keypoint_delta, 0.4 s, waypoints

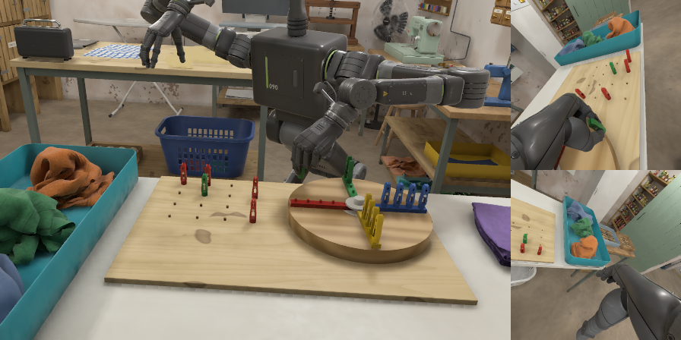R -244 237 1235, 0 100 0, -62 0 -78, 96, tips 15 -12 123, 21 106 124, 4 106 125, -13 107 122, -28 104 102. L 132 425 931, -10 99 12, 81 1 58, 0, tips 15 -35 124, 17 -55 126, 7 -45 64, -10 -41 57, -22 -41 52. Base. Camera 510, 2 42 91, 100 -4 0

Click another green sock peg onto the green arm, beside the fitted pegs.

R500500500 L572486480518501497511501515t501488496i501513495m500500500r500499499l500500500 B500500500
